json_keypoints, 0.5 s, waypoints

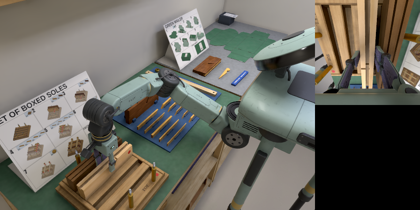R 535 447 112, 1 1 -100, 100 1 1, 39. Base. Camera 92 779 831, 44 -63 -64, -80 -59 3
{"arm": {"points": [534.6, 446.2, 232.1, 505.9, 447.0, 111.9, 564.7, 447.5, 112.3]}, "base": [0.0, 0.0, 0.000]}

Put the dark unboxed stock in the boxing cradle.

{"arm": {"points": [541.7, 427.4, 303.5, 513.0, 428.3, 183.3, 571.9, 428.8, 183.7]}, "base": [-0.6, 0.1, 0.000]}
